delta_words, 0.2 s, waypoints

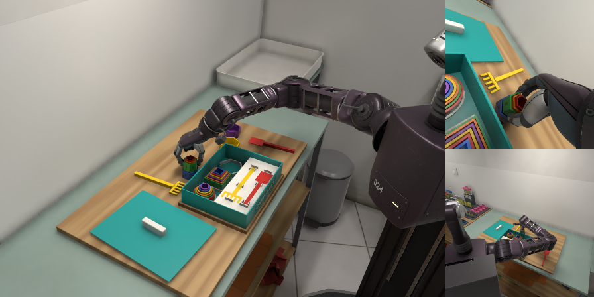R -64 702 909, 0 100 0, -100 0 5, 34, tips 12 15 104, 20 62 105, 5 62 105, -8 36 47, -18 35 42. Base. Camera 773, 3 58 81, 100 -5 0

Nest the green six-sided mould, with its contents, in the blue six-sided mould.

R down 6 ccw 1 close 15t501512497i499493499m501493498r500499500l500500500 B500500500
